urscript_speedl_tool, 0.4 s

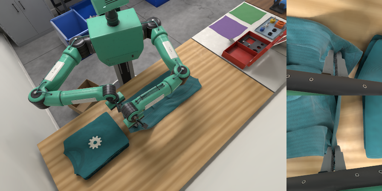R -219 976 501, 7 99 7, -77 10 -63, 4. L -105 974 382, 7 100 6, -78 10 -62, 5. Base. Camera 1900, -6 86 51, 100 7 0

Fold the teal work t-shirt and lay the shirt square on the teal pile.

speedl(in_tool([-0.002, -0.075, -0.063, -0.04, 0.01, 0.00]), a=5) # right
rq_move(246) # right
speedl(in_tool([-0.002, -0.059, -0.055, -0.04, 0.01, 0.00]), a=5) # left
rq_move(247) # left
set_base([0.000, 0.000, 0.000])
